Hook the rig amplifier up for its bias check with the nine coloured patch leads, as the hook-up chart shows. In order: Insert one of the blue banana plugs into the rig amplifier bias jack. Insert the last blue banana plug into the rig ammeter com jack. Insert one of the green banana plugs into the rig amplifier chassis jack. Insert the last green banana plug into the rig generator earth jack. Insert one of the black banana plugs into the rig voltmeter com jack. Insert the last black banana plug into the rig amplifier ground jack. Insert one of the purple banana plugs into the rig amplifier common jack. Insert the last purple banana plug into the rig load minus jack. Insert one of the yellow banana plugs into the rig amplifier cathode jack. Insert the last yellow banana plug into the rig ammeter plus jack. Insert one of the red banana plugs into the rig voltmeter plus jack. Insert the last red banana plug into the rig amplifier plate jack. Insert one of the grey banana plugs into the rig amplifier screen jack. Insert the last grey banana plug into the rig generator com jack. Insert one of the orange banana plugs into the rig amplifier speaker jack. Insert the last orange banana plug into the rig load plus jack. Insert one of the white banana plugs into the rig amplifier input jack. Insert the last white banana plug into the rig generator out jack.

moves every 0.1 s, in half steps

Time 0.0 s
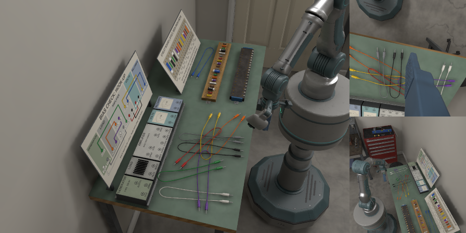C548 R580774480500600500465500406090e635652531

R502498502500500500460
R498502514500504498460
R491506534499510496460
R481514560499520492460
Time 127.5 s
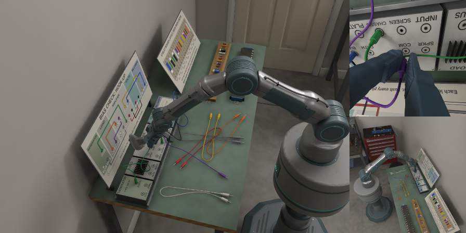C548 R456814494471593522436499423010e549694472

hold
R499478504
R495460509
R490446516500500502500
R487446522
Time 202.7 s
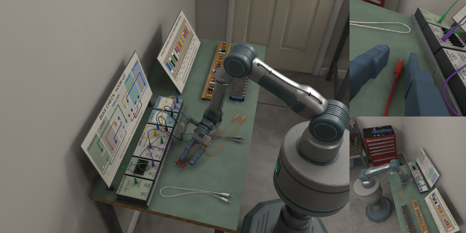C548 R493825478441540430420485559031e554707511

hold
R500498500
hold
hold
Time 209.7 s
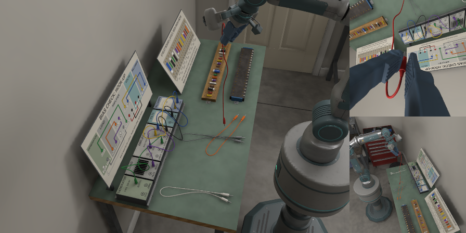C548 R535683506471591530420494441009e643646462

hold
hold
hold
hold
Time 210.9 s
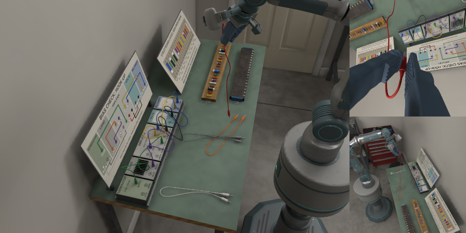C548 R535683506471591530420494441009e643646462

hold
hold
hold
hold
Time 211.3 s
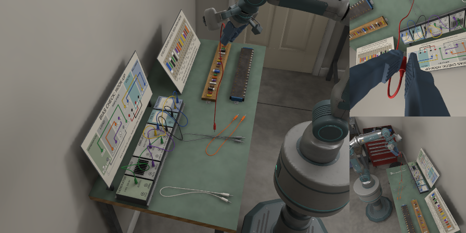C548 R535683506471591530420494441009e643646462

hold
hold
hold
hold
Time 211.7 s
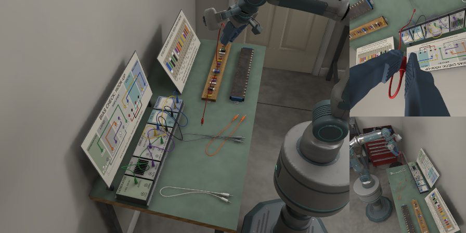C548 R535683506471591530420494441009e643646462

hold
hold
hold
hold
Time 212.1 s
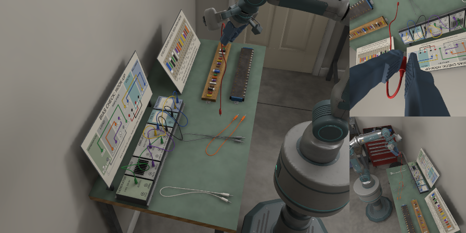C548 R535683506471591530420494441009e643646462

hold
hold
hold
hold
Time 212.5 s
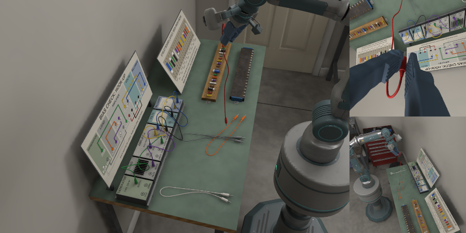C548 R535683506471591530420494441009e643646462

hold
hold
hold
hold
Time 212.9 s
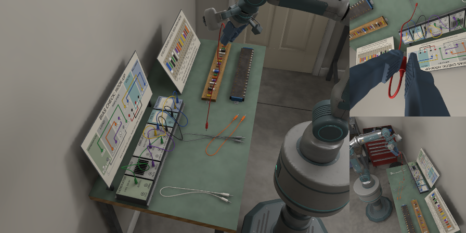C548 R535683506471591530420494441009e643646462

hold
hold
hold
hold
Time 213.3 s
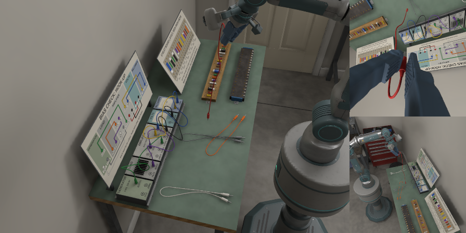C548 R535683506471591530420494441009e643646462

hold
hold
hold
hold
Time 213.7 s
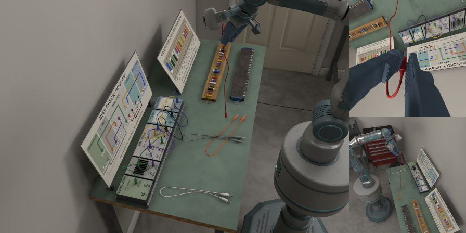C548 R535683506471591530420494441009e643646462

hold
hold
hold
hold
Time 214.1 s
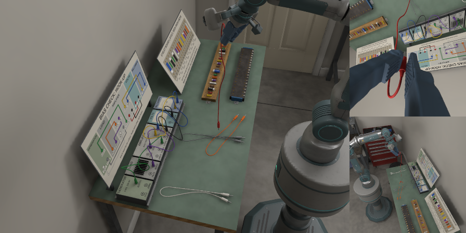C548 R535683506471591530420494441009e643646462

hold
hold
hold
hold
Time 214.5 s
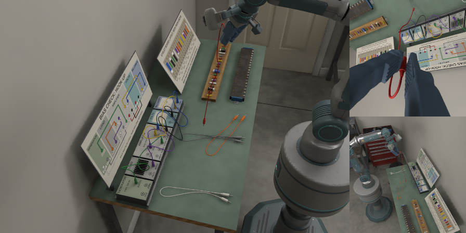C548 R535683506471591530420494441009e643646462

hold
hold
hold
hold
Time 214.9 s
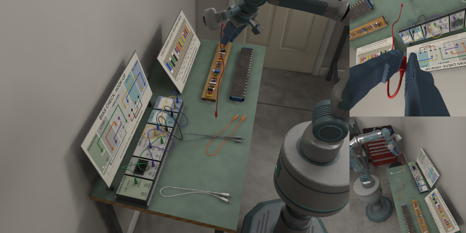C548 R535683506471591530420494441009e643646462

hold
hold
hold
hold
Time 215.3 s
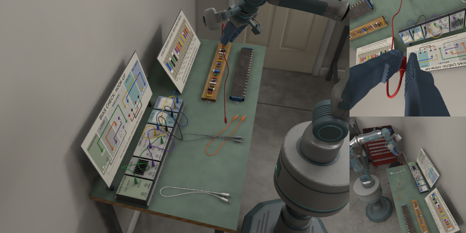C548 R535683506471591530420494441009e643646462

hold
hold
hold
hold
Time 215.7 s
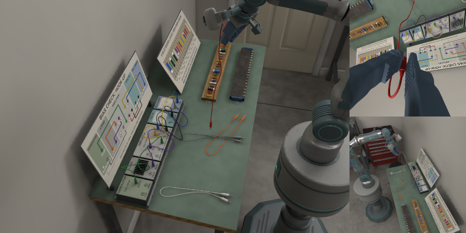C548 R535683506471591530420494441009e643646462

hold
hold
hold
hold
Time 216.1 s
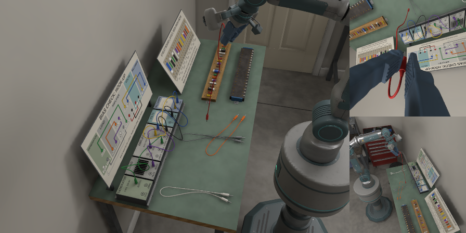C548 R535683506471591530420494441009e643646462

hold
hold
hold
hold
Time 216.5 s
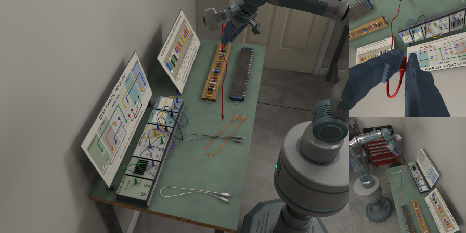C548 R535683506471591530420494441009e643646462

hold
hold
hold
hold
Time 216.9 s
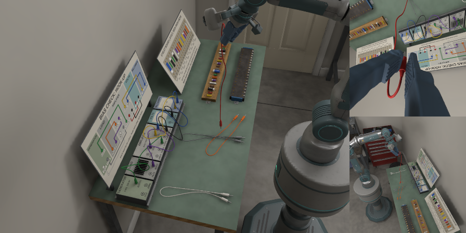C548 R535683506471591530420494441009e643646462

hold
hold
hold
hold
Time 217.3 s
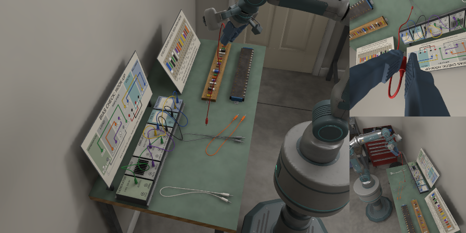C548 R535683506471591530420494441009e643646462

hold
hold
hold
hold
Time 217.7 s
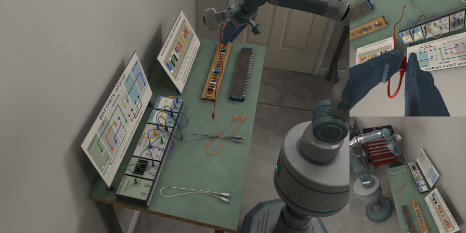C548 R535683506471591530420494441009e643646462

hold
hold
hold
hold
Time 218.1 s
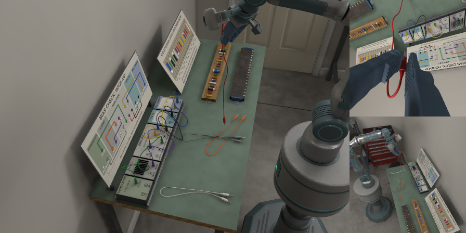C548 R535683506471591530420494441009e643646462

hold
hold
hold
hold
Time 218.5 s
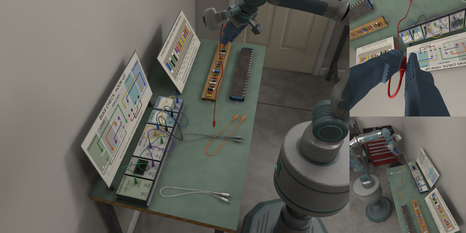C548 R535683506471591530420494441009e643646462

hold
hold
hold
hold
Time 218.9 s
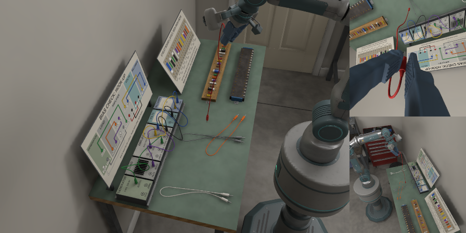C548 R535683506471591530420494441009e643646462

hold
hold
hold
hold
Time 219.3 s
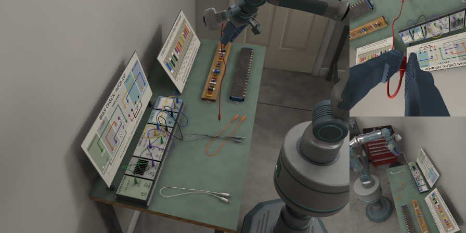C548 R535683506471591530420494441009e643646462

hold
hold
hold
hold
